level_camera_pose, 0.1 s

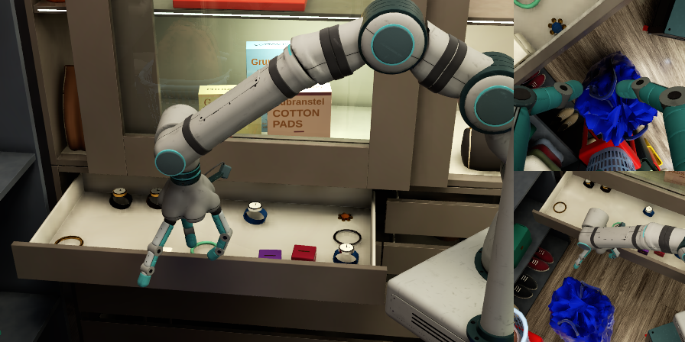R -137 864 1262, 4 100 9, 31 7 -95, 117, tips 0 -34 179, 29 17 179, -118 68 160. Camera 1017, -1 48 88, 100 1 0
R466716565504600509531507405117t500500500i500500500m500500500

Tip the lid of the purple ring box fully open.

R465718572504599510545507411117i500499499
